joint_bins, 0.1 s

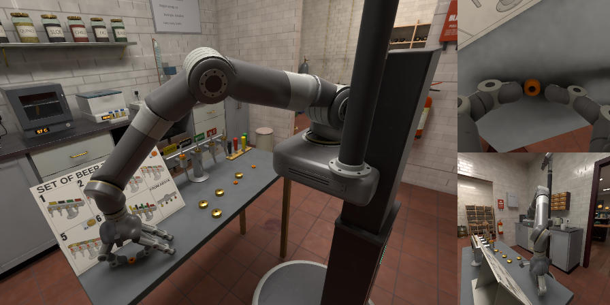R joints -68 67 -15 72 7 50 149, 400 567 809, 0 0 -100, -43 -90 0, 27, tips 0 -26 158, 30 125 157, 0 24 160, -30 124 157. Torso joints 845. Base. Camera -190 668 1392, 66 -62 -42, -70 -71 -6

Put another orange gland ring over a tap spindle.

128 128 128 128 128 128 128 36 128 132 128 128 128 128 128 125 128 128 128 128 128 128 128 128
